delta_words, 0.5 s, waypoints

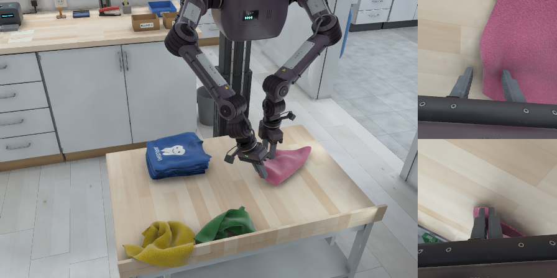R 204 870 1054, 46 89 -6, -61 36 71, 3. L 246 895 1222, 0 100 0, 33 0 -94, 46. Base. Camera 1713, 1 56 83, 100 -2 0

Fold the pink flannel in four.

R right 0 tipaway 0 close 3 L right 1 down 1 near 4 tipaway 0 close 20 B500500500
